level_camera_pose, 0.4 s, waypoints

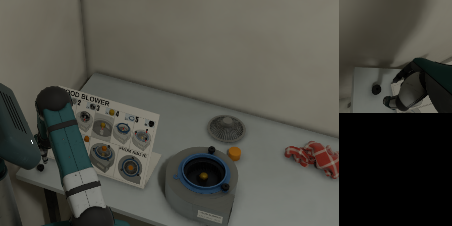R -424 1485 1323, 0 100 -1, -42 0 91, 24, tips 15 20 124, 15 74 125, 6 44 74. Base. Camera 1569, 3 68 73, 100 -4 0
R394871581500600499458500591024t500500500i500500500m500500500 B500500500

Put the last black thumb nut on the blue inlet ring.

R390872581499600500457500590024t501500500 B499500500
